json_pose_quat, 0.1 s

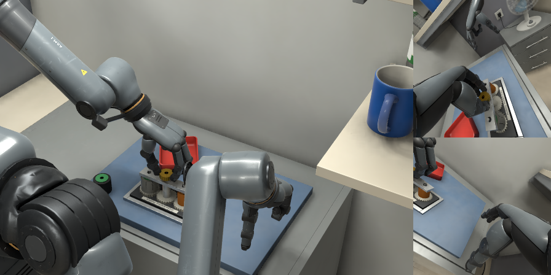R 435 -335 121, 0 0 -100, 100 -6 0, 96, tips 17 -13 122, 29 106 123, 6 107 125, -13 40 67. L 498 -94 106, 1 0 -100, -22 98 -1, 20, tips 17 -29 123, 25 -66 125, 6 -65 124, -13 -42 57. Camera -315 -601 885, 72 37 -59, 46 -89 1
{"right": {"position": [0.435, -0.335, 0.121], "rotation": [0.001, 0.730, 0.684, 0.000], "gripper": 0.096, "thumb": [0.017, -0.013, 0.122], "index": [0.029, 0.106, 0.123], "middle": [0.006, 0.107, 0.125], "ring": [-0.013, 0.040, 0.067]}, "left": {"position": [0.498, -0.094, 0.106], "rotation": [0.006, -0.109, 0.994, -0.003], "gripper": 0.020, "thumb": [0.017, -0.029, 0.123], "index": [0.025, -0.066, 0.125], "middle": [0.006, -0.065, 0.124], "ring": [-0.013, -0.042, 0.057]}}

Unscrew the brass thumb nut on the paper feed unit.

{"right": {"position": [0.435, -0.336, 0.121], "rotation": [0.000, 0.730, 0.684, 0.000]}, "left": {"position": [0.497, -0.093, 0.105], "rotation": [0.002, -0.156, 0.988, -0.002], "gripper": 0.005, "thumb": [0.019, -0.042, 0.119], "index": [0.024, -0.056, 0.122], "middle": [0.006, -0.060, 0.122], "ring": [-0.013, -0.041, 0.058]}}
